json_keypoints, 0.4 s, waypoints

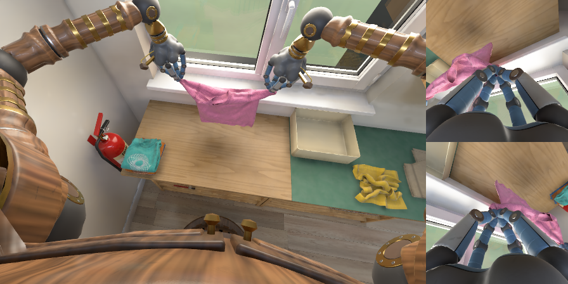R 715 -148 1272, 9 16 -98, 17 97 17, 1, tips 0 -9 179, 9 1 181, 1 12 180, -11 3 180. L 719 264 1272, 9 -15 -98, -24 95 -17, 0, tips 0 9 180, 11 2 183, -1 -11 182, -12 -1 182. Base. Camera 103 11 1869, 46 7 -88, 15 -99 0
{"right": {"points": [703.9, -167.1, 1389.6, 713.2, -157.8, 1269.9, 716.7, -137.9, 1273.4], "thumb": [0.0, -8.6, 179.3], "index": [9.2, 0.6, 180.8], "middle": [1.1, 11.5, 179.7], "ring": [-11.1, 3.3, 180.5]}, "left": {"points": [708.3, 282.7, 1390.1, 716.1, 273.7, 1270.3, 721.0, 254.6, 1273.7], "thumb": [0.0, 8.6, 180.2], "index": [11.3, 2.3, 183.3], "middle": [-0.8, -10.9, 182.1], "ring": [-12.1, -1.4, 182.2]}, "base": [0.0, 0.0, 0.000]}

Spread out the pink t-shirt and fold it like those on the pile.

{"right": {"points": [707.8, -167.0, 1389.5, 718.8, -158.3, 1269.9, 722.2, -138.9, 1273.4], "thumb": [0.0, 19.1, 160.2], "index": [-31.5, 0.0, 147.4], "middle": [-0.1, -28.0, 149.4], "ring": [30.4, 0.3, 148.1]}, "left": {"points": [711.0, 283.1, 1389.4, 721.2, 274.5, 1269.8, 726.0, 255.4, 1273.2], "thumb": [0.0, -20.6, 159.6], "index": [-35.4, 0.2, 147.9], "middle": [0.4, 33.0, 148.7], "ring": [32.7, -0.3, 148.0]}, "base": [0.0, 0.2, 0.000]}
